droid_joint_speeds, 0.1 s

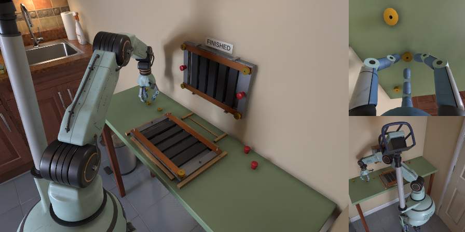R joints -40 43 70 -6 61 -95, 462 393 43, 0 1 -100, -74 67 0, 36, tips 0 -26 146, 23 13 147, -23 13 147. Torso joints 252. Base. Camera -67 -503 677, 50 63 -59, 78 -63 -2

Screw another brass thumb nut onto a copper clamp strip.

[0.01, 0.08, 0.04, -0.01, -0.12, 0.01, 0.74, 0.000, 0.000, 0.000, 0.000, 0.000, 0.000, 0.000, 0.000, 0.000, 0.000, 0.000, 0.000, 0.00]
